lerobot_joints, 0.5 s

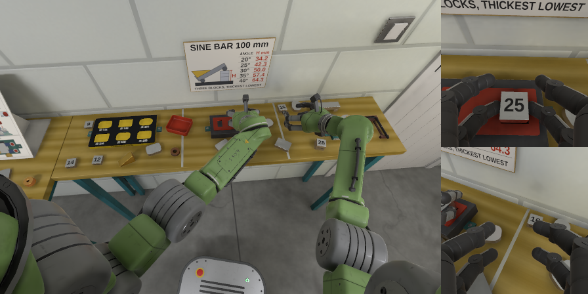R joints 13 -18 79 34 64 -70 46, 664 -181 111, 68 46 -57, 60 -79 9, 43, tips 18 -30 147, 18 30 147, -18 30 147, -18 -30 147. L joints -30 -5 75 17 -25 -62 165, 669 8 65, 76 17 -63, 22 -98 0, 46, tips 18 31 147, 18 -31 147, -18 -22 146, -18 22 146. Torso joints 765. Base. Camera 103 9 718, 53 8 -84, 14 -99 0
{"right_j1.pos": 13.4, "right_j2.pos": -17.8, "right_j3.pos": 79.3, "right_j4.pos": 34.1, "right_j5.pos": 63.5, "right_j6.pos": -70.3, "right_j7.pos": 45.8, "right_grip.pos": 34, "right_thumb_x.pos": 18.4, "right_thumb_y.pos": -29.6, "right_thumb_z.pos": 146.6, "right_index_x.pos": 18.4, "right_index_y.pos": 29.6, "right_index_z.pos": 146.7, "right_middle_x.pos": -18.4, "right_middle_y.pos": 29.6, "right_middle_z.pos": 146.7, "right_ring_x.pos": -18.4, "right_ring_y.pos": -29.6, "right_ring_z.pos": 146.7, "left_j1.pos": -30.3, "left_j2.pos": -4.6, "left_j3.pos": 74.5, "left_j4.pos": 16.8, "left_j5.pos": -24.9, "left_j6.pos": -61.8, "left_j7.pos": 165.4, "left_grip.pos": 36, "left_thumb_x.pos": 18.4, "left_thumb_y.pos": 31.2, "left_thumb_z.pos": 146.9, "left_index_x.pos": 18.4, "left_index_y.pos": -30.8, "left_index_z.pos": 146.7, "left_middle_x.pos": -18.4, "left_middle_y.pos": -22.3, "left_middle_z.pos": 146.0, "left_ring_x.pos": -18.4, "left_ring_y.pos": 22.4, "left_ring_z.pos": 146.0, "t1.pos": 764.9, "forward.pos": 0.0, "left.pos": 0.0, "turn_left.pos": 0.0}

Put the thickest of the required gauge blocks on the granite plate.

{"right_j1.pos": 13.4, "right_j2.pos": -18.1, "right_j3.pos": 80.9, "right_j4.pos": 32.6, "right_j5.pos": 63.6, "right_j6.pos": -70.2, "right_j7.pos": 45.6, "right_grip.pos": 34, "right_thumb_x.pos": 18.4, "right_thumb_y.pos": -29.2, "right_thumb_z.pos": 146.9, "right_index_x.pos": 18.4, "right_index_y.pos": 29.9, "right_index_z.pos": 146.8, "right_middle_x.pos": -18.4, "right_middle_y.pos": 29.9, "right_middle_z.pos": 146.8, "right_ring_x.pos": -18.4, "right_ring_y.pos": -29.9, "right_ring_z.pos": 146.8, "left_j1.pos": -30.4, "left_j2.pos": -4.1, "left_j3.pos": 72.6, "left_j4.pos": 18.7, "left_j5.pos": -24.6, "left_j6.pos": -62.6, "left_j7.pos": 165.5, "left_grip.pos": 36, "left_thumb_x.pos": 18.4, "left_thumb_y.pos": 31.8, "left_thumb_z.pos": 147.0, "left_index_x.pos": 18.4, "left_index_y.pos": -30.6, "left_index_z.pos": 146.8, "left_middle_x.pos": -18.4, "left_middle_y.pos": -20.4, "left_middle_z.pos": 144.0, "left_ring_x.pos": -18.4, "left_ring_y.pos": 20.5, "left_ring_z.pos": 144.0, "t1.pos": 761.4, "forward.pos": 0.0, "left.pos": 0.1, "turn_left.pos": 0.0}
